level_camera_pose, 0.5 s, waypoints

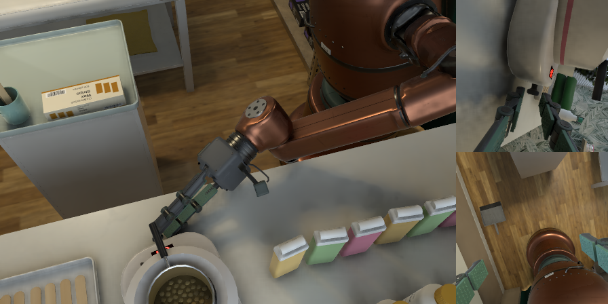R 33 537 819, 0 100 0, -27 0 96, 138. L -110 714 294, -69 33 -65, -31 -94 -14, 27. Camera 752, 0 85 53, 100 0 0
R508634455500600500473500596138 L473679323431533435469406486027

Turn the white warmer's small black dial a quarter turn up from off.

R509634455 L470680321431533436469406486027
